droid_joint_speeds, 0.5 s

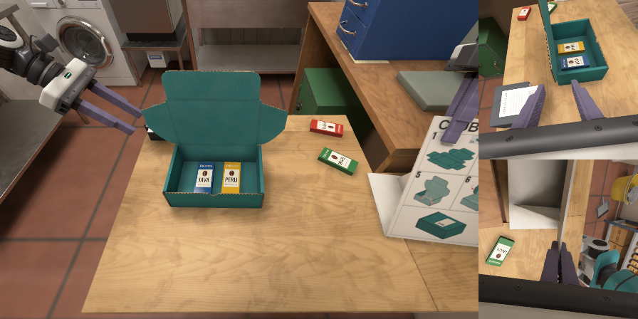R joints 106 46 -113 51 -64 116 -77, 452 -418 235, -46 15 -87, -87 11 48, 3. L joints 90 48 -102 54 143 -81 -94, 565 271 174, -1 -71 -71, -100 2 0, 52. Torso joints 384. Base. Head 0 52. Camera 145 0 546, 62 0 -78, 0 -100 0

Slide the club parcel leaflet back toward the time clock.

[0.00, -0.01, -0.01, -0.01, -0.10, 0.04, -0.23, 1.00, 0.00, 0.00, 0.00, 0.00, 0.00, 0.00, 0.00, 0.59, 0.000, 0.000, 0.000, 0.000, 0.00, 0.00]
